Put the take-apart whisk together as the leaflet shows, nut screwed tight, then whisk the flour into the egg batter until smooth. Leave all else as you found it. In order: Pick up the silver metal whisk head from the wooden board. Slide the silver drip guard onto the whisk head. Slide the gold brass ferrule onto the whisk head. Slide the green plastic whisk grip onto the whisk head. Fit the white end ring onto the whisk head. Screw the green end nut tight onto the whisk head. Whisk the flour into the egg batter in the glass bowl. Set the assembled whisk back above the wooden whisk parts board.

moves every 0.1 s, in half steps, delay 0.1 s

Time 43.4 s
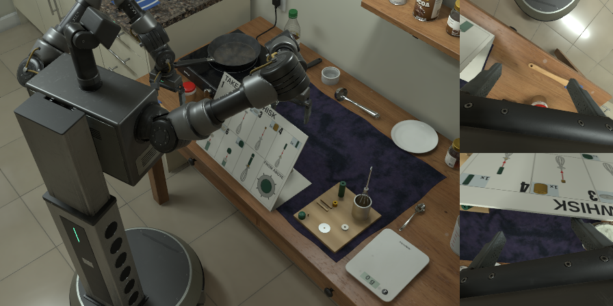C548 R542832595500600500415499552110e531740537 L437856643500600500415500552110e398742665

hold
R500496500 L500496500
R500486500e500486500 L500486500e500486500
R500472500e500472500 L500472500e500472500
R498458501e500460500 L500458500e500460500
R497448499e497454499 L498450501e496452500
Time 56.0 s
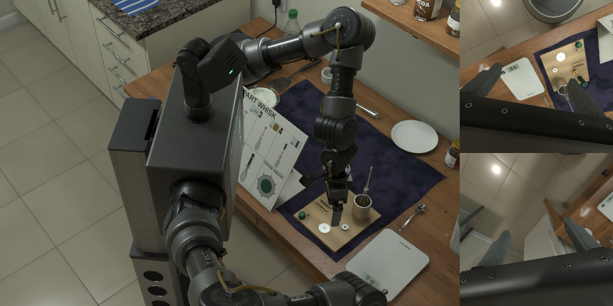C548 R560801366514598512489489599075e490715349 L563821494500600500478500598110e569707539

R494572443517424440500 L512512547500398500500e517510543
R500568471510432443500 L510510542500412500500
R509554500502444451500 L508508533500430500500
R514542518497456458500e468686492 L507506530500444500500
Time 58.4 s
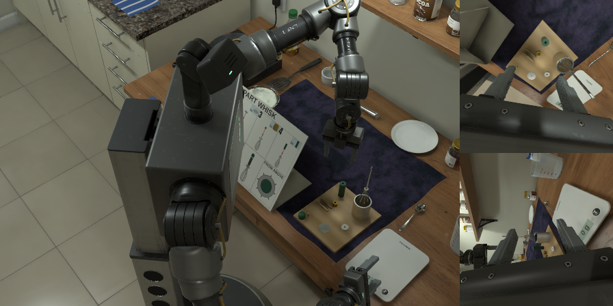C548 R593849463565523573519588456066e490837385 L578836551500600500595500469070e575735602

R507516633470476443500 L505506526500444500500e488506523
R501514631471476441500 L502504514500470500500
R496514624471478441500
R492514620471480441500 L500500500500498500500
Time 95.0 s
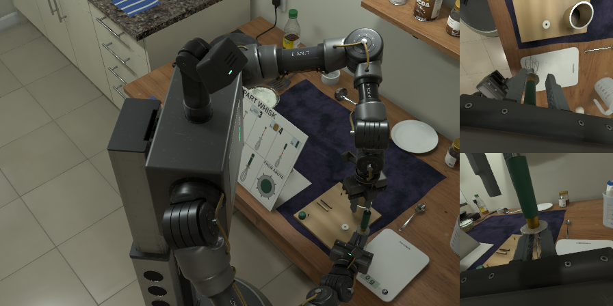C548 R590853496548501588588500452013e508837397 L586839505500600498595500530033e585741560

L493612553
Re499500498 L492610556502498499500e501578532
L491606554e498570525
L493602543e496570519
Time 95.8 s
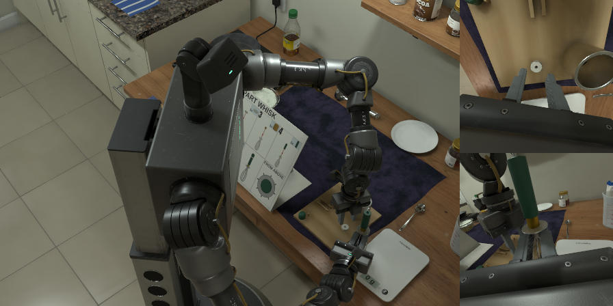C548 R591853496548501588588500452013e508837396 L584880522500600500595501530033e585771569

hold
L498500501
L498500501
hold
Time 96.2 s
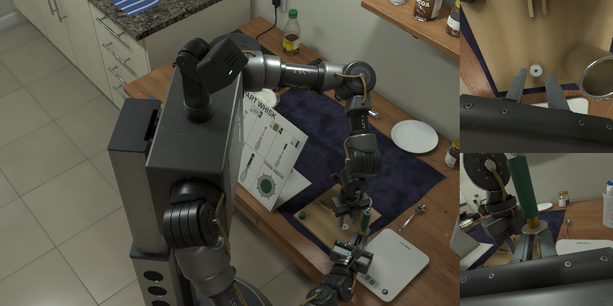C548 R590853496548501588588500452013e508837397 L584882522500600500595500530033e584775570

L500506500
L500516500502502499500
L498526501
L498530501
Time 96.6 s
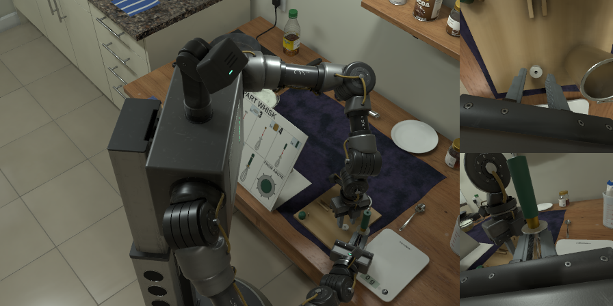C548 R591853496548501588588500452013e508837397 L584884522500600500595500530033e584777569

L498524501
hold
hold
hold
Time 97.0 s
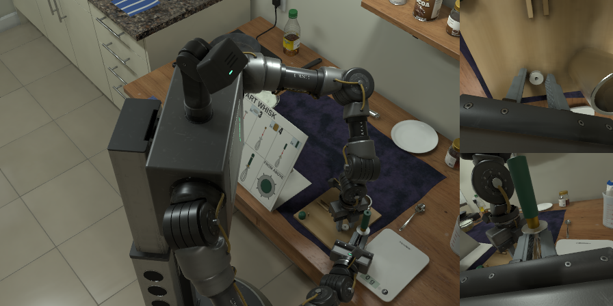C548 R591853496548501588588500452013e508837397 L583888522500600501596500530033e583779568

L500500500500500500467
L502500499
hold
hold
hold
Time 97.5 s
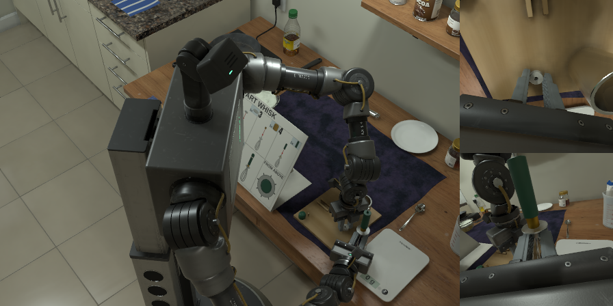C548 R591853496548501588588500452013e508837397 L584888522500600501596500530022e583779568

hold
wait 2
L498488501
L498474501
L500448500
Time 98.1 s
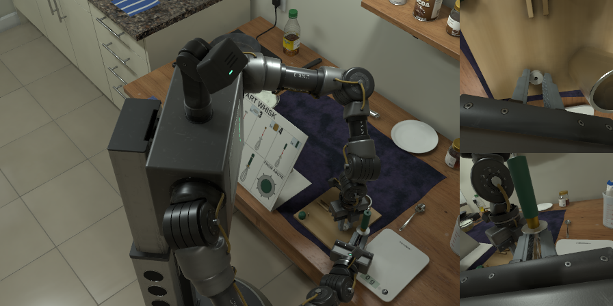C548 R591853496548501588588500452013e508837397 L584886522500600500596500530022e584778569

L499428498e510442509
L500408496
L502400490
L504394481498500501500
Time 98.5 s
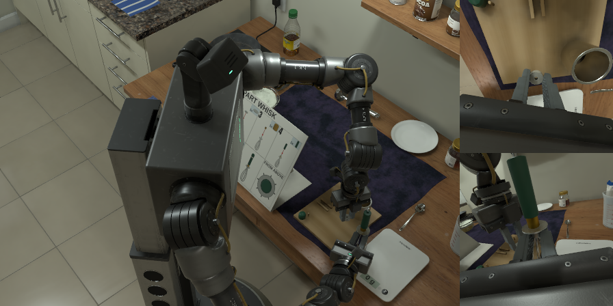C548 R591853496548501588588500452013e508837397 L584872521501600500596499530022e585769570

L506394469
L509394461e503422481
L509396457499500503500e499420474
L509396457e497424477
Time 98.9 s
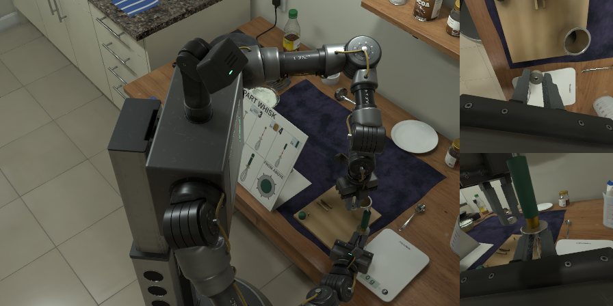C548 R591853496548501588588500452013e508837396 L585848514500600499596500530022e586750568

L509396457498500501500e493424479
L509398457498500501500e490428478
L511404456498500501500e488434473
L512426449498500501500e490452463
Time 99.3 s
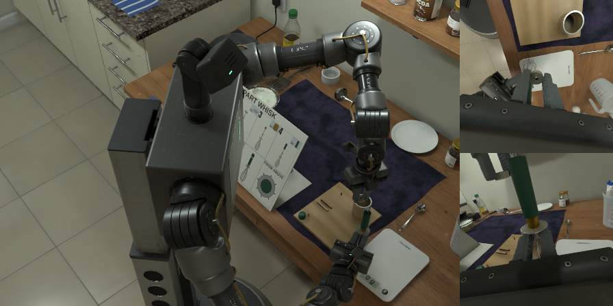C548 R591853496548501588588500452013e508837397 L587827505500600497595501530022e584735563

L512456442e493472455
L513482435e495490439
L513498435
L511504445
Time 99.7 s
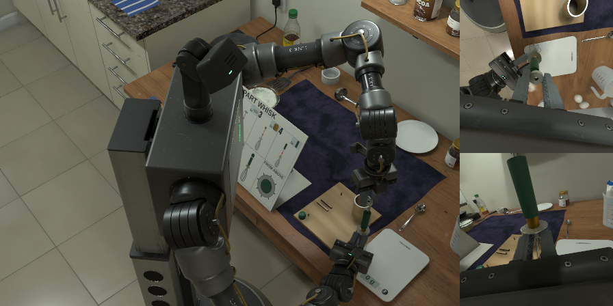C548 R591853496548501588588500452013e508837397 L590821493499600497595502530022e583732552

L505506463
L503502483
hold
hold
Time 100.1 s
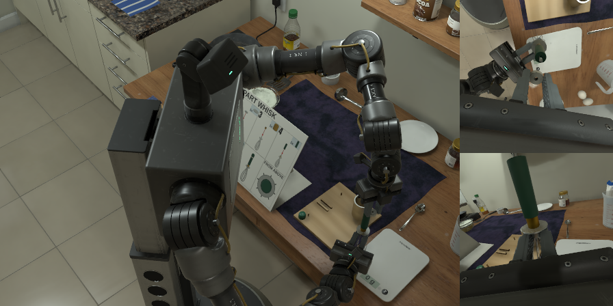C548 R591853496548501588588500452013e508837397 L590822488499600497595502530022e582733547

L500500500
hold
hold
hold
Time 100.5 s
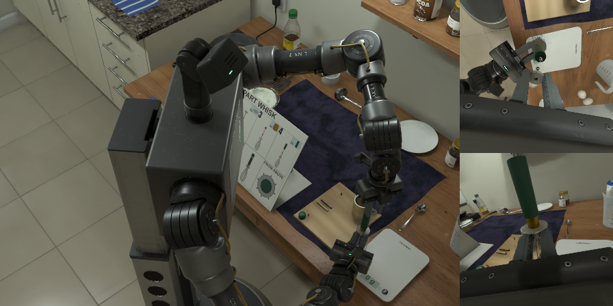C548 R591853496548501588588500452013e508837397 L591822487499600497595502530022e582733547

L497500508
L495500518
L493502527
L492502532
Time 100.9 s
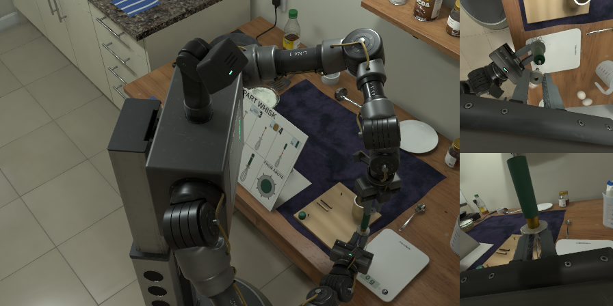C548 R591853496548501588588500452013e508837396 L590822490499600497596501530022e582733548

L494506525
L497508512
L499508503
hold
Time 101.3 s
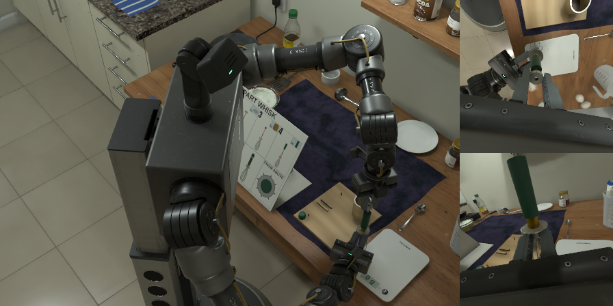C548 R591853496548501588588500452013e508837397 L589823494499600497595502530022e583733553

hold
hold
hold
L498500501
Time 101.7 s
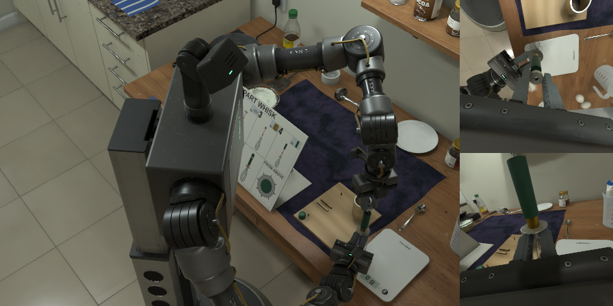C548 R591853496548501588588500452013e508837396 L589824494499600497595502530022e583734553

L498502501
hold
L498504501
L500504500
L500506500
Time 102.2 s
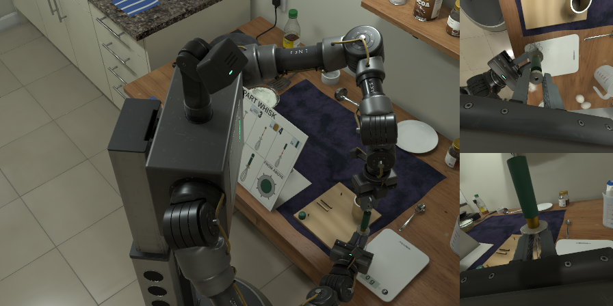C548 R591853496548501588588500452013e508837397 L589824494499600497595502530022e583734553

L500506500
hold
hold
hold
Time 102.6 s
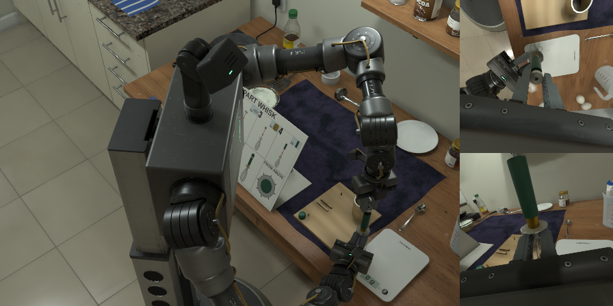C548 R591853496548501588588500452013e508837397 L589825494499600497596502530022e583735553

L500506500
L500514500
L499518498
L499516498500500500513
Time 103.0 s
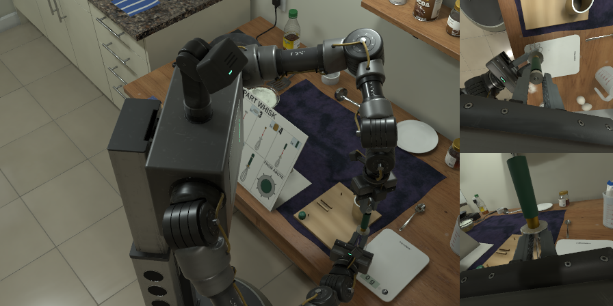C548 R591853496548501588588500452013e508837397 L589827494499600497595502530022e584736553

L498512501
hold
hold
hold
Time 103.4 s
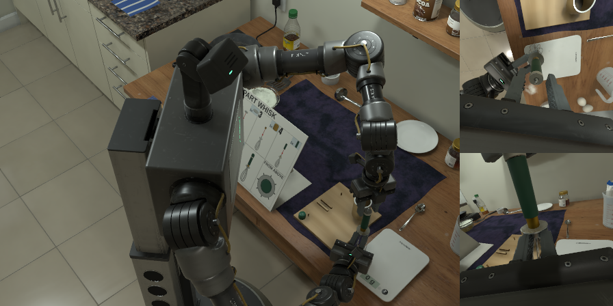C548 R591853496548501588588500452013e508837396 L589829494499600497595502530035e584738552

hold
L498486505
L494476511500502500500
L485480524500512500500
L471496537500524500500e499484538
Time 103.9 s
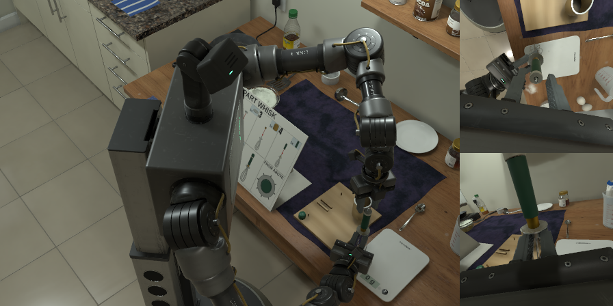C548 R591853496548501588588500452013e508837397 L588826495499600497596502528035e584736554

L455530551500542500500
L443564558502554499500
L435584562502562499500
L436586563501564497500
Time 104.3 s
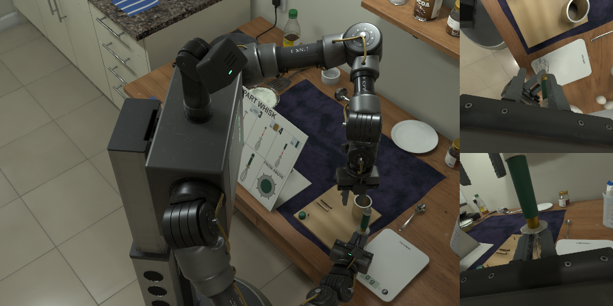C548 R591853496548501588588500452013e508837397 L577836507499600498600501492035e585740562

L435584562501564497500
L434586562502564499500e505560522
L435584562502564499500
L434584562500564500500
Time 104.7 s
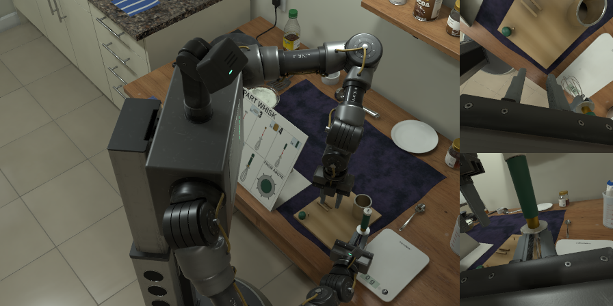C548 R591852496548501588588500452013e508837397 L566851518500600499589500455035e586749566

L434584562500564500500
L439584560502560499500
L449582549502548499500
L464578533500534500500e479594536
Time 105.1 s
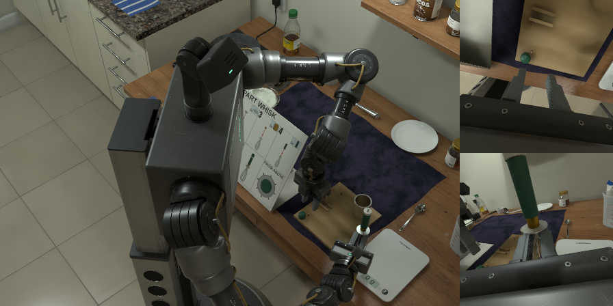C548 R591853496548501588588500452013e508837397 L552871532500600500559500419035e585770573

L481562517500520500500e481576530
L492544506
L500522500
hold
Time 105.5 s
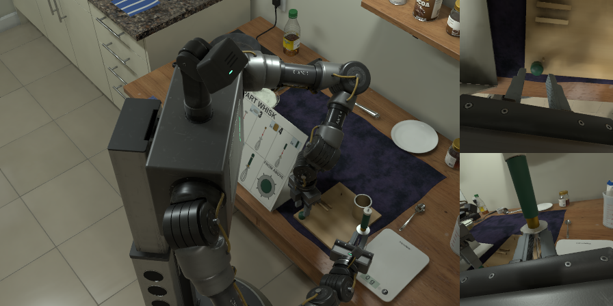C548 R591853496548501588588500452013e508837396 L550880534499600500551500414035e582780577

hold
hold
hold
L500506500
L503514501499498498500
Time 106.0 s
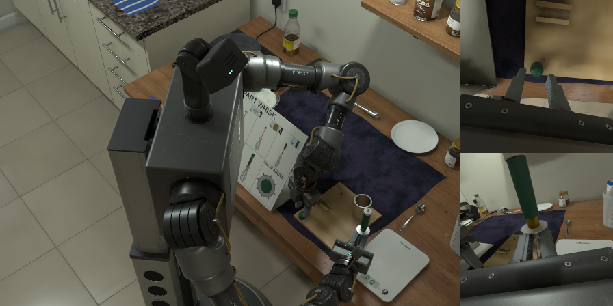C548 R591853496548501588588500452013e508837397 L550881534500600500552500414035e582781577

L501526502
L501532502
L498530501
L500520500
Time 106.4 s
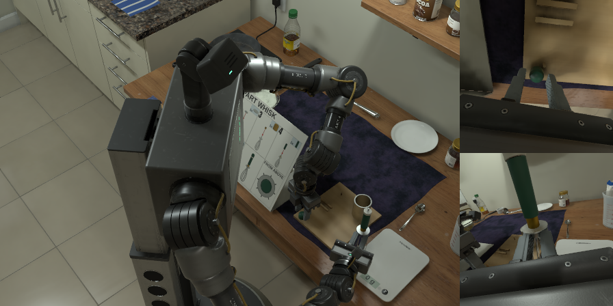C548 R591853496548501588588500452013e508837397 L550886534500600500552499415035e581785578

L500510500
hold
hold
L500500500500500500465
hold
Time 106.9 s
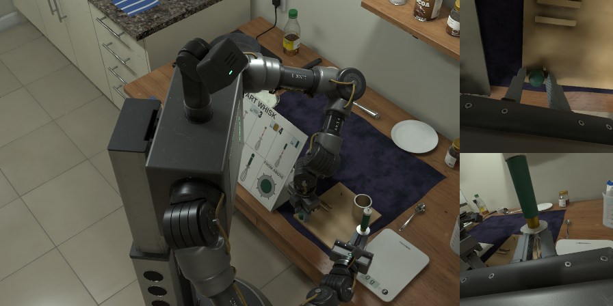C548 R591853496548501588588500452013e508837397 L550888534500600499552499415034e580787579

hold
hold
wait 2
L500488500
L500472500
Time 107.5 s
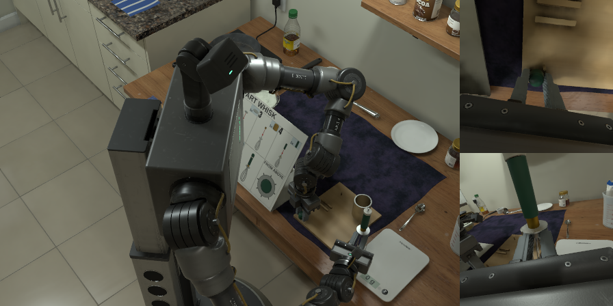C548 R591853496548501588588500452013e508837397 L550888534500600500552500415024e580787579

L500444500
L499424498
L506408493502492499500e523422479
L512402484503482501500e525408472
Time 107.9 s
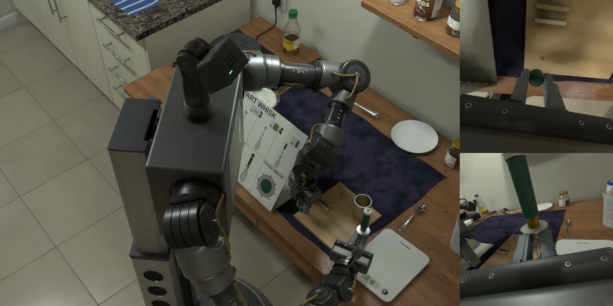C548 R591853496548501588588500452013e508837397 L550876534501600499553499415024e582780578

L527406468501466502500e518404468
L541412453499450503500
L549414443498438501500
L552416440498434501500
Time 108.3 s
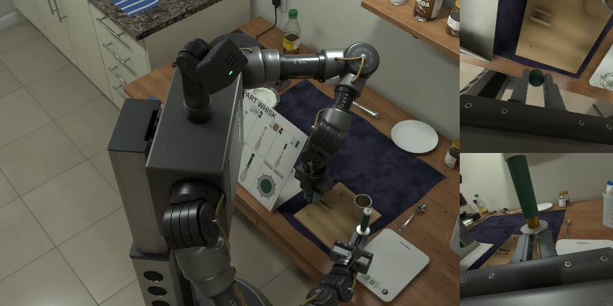C548 R591853496548501588588500452013e508837396 L557857527500600499574499432024e586761573

L553416437498434501500
L555416436499434503500
L556416438499432503500
L554418439499434503500
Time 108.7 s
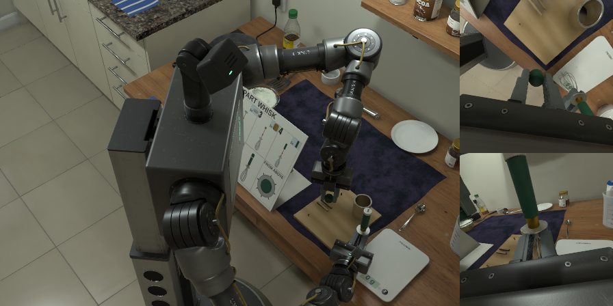C548 R591853496548501588588500452013e508837396 L567840514500600498596500473024e586746567

L554418439499434503500e491442469
L554422439499436503500e490446467
L552440440498448501500e492464462
L552460440498464501500e490468454
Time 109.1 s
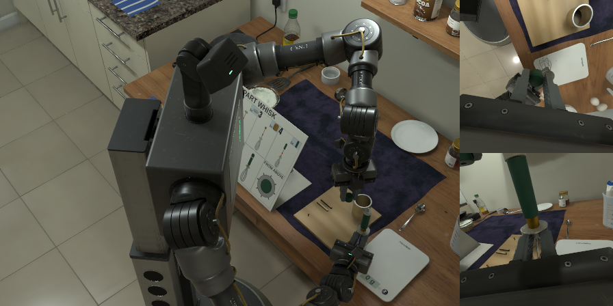C548 R591853496548501588588500452013e508837397 L578824502499600497598502518024e584734561

L554484443500480500500e489472446
L553498448499492498500e491486445
L541504460e495500459
L527504473
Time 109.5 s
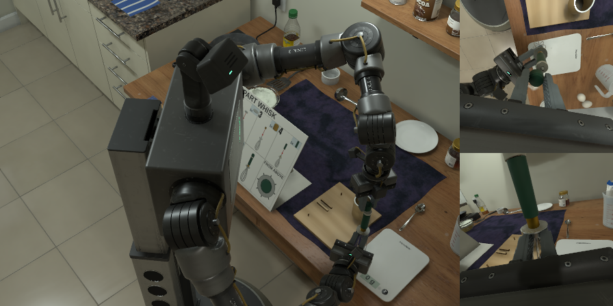C548 R591853496548501588588500452013e508837397 L589821489499600497595502530024e581730549

L514502487
hold
hold
hold
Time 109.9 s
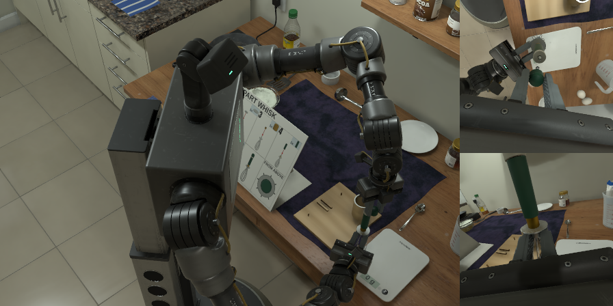C548 R591853496548501588588500452013e508837396 L591821488499600497595502530024e581730547

L497502508
L494502516
L491504528
L489504534
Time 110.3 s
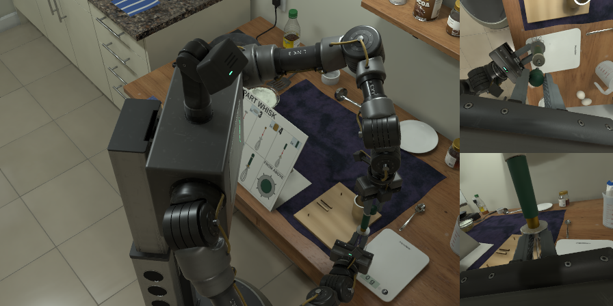C548 R591853496548501588588500452013e508837396 L590822490499600497595502530024e582730550

L490508526
L494510511
hold
hold
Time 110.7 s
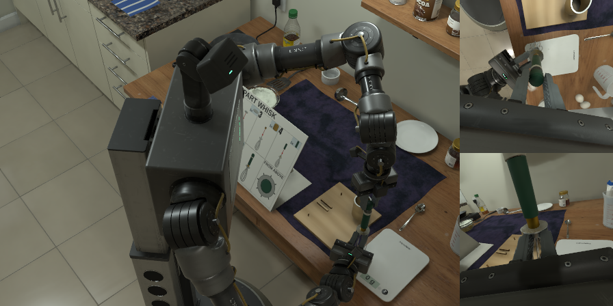C548 R591853496548501588588500452013e508837396 L589823494499600497595502530024e582731553

hold
hold
hold
hold
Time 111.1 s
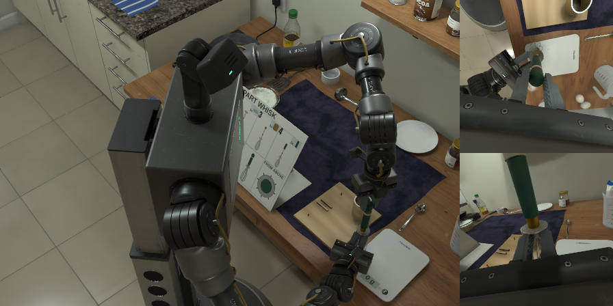C548 R591853496548501588588500452013e508837396 L589823494499600497595502530024e582731553

L500500500
hold
L501502502
L499504503
L498504501
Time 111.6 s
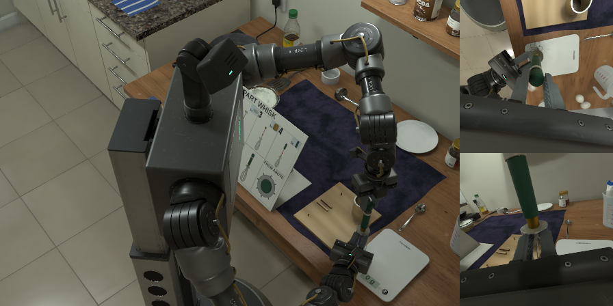C548 R591853496548501588588500452013e508837396 L589824494499600497595502530024e582731553

L500504500
L499506498
L500506500
hold
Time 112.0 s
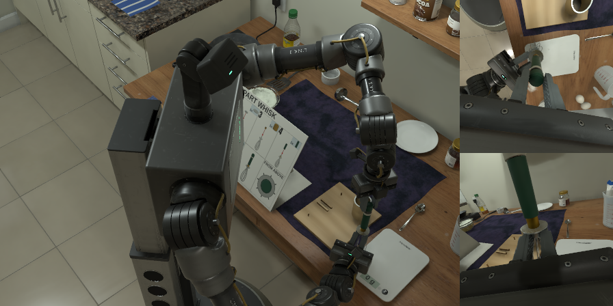C548 R590853496548501588588500452013e508837396 L589825494499600497595502530024e583732553

L500502500
hold
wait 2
L498502501
L498506501
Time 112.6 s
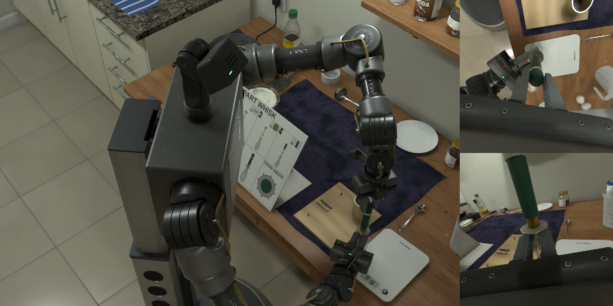C548 R591853496548501588588500452013e508837396 L589825494499600497595502530024e583733552

L498508501
L500506500
hold
L500502500500508500500
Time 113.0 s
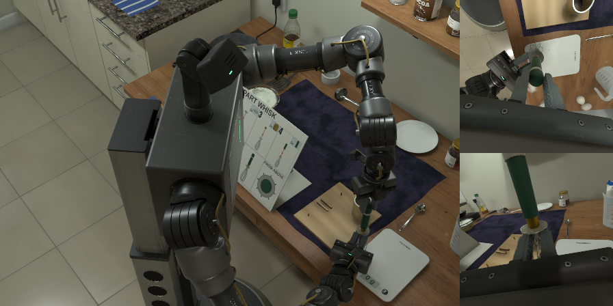C548 R591853496548501588588500452013e508837396 L589826494499600496595502530024e583734552

L498502501499546498500
L498502501498588496500e494480492
L500502500500614496500
L500502500500618496500
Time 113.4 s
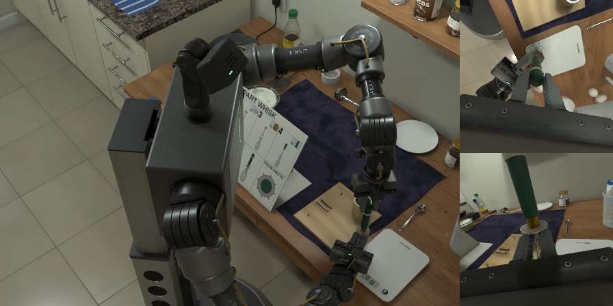C548 R591853496548502588588500452013e508837396 L589826494499600496600501491024e582730551

L500502500500618496500e491474489
L501502502498618496500
L499502503498620496500
L498502501500620496500
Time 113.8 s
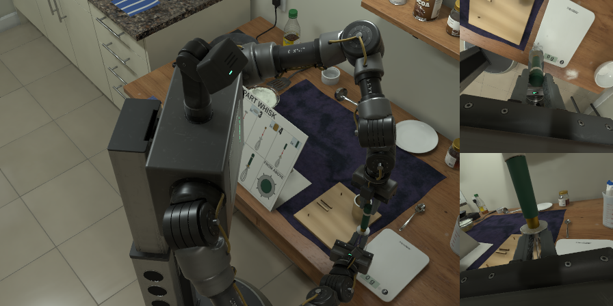C548 R591853496548501588588500452013e508837397 L589826494499600496570498428024e581727550

L498502501499618494500e488474483
L500504500500618496500
L500502500498618496500
L500502500498618496500
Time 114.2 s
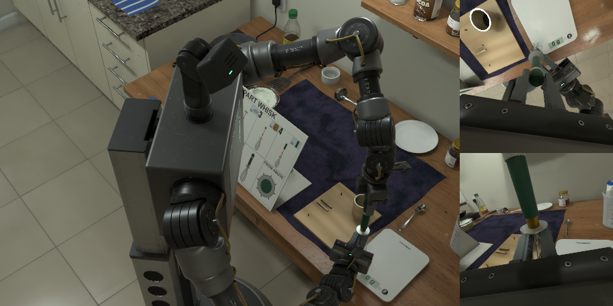C548 R591853496548501588588500452013e508837397 L589826493499600496494496400024e579722547

L499502503498620495500e495490494
L499504503499620494500
L498504501500618496500e502504499
L500504500500618496500
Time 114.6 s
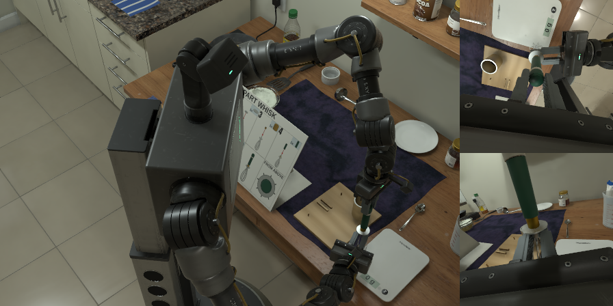C548 R591853496548501588588500452013e508837397 L589826494499600496416497446024e577719545

L500504500498618496500e503506503
L501504502498620496500
L499504503498618495500e501504502
L498502501499618494500
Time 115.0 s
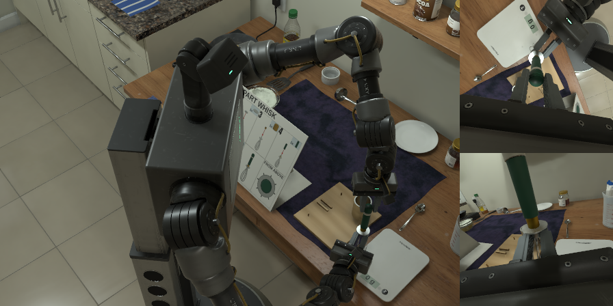C548 R591853496548502588588500452013e508837397 L589826493498600497401499514024e577719545

L498502501499618494500e503506503
L500502500500618496500
L501504502498620496500
L501504502498612496512
